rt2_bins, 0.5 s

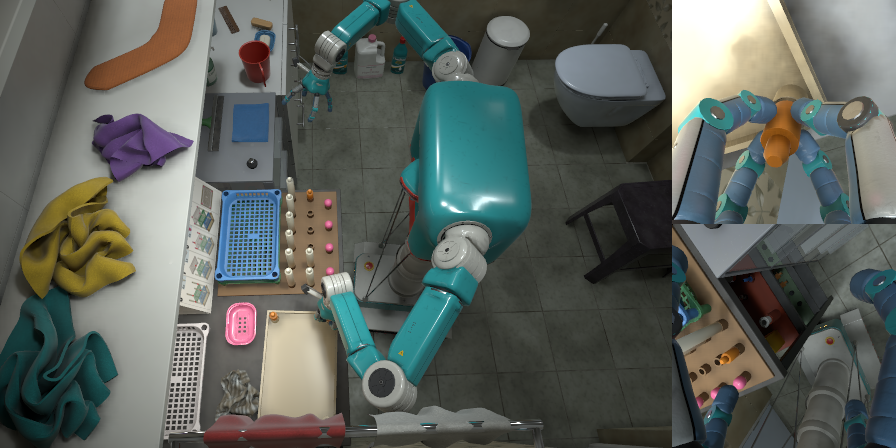R 455 -268 228, 32 21 -92, -90 -22 -37, 126, tips 0 -75 122, 58 0 123, 0 77 121, -58 0 123. L 322 354 45, 7 15 -99, 38 -92 -11, 17, tips 0 15 123, 16 0 122, 0 -15 122, -15 0 122. Base. Camera 297 636 1316, 3 -42 -91, -100 -9 1

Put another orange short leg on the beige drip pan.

0 128 128 128 128 128 128 0 128 128 128 128 128 128 128 128 128 128 128 128 128 128 120 128 128 128 251 128 126 127 124 126 125 127 132 125 132 126 126 128 128 128
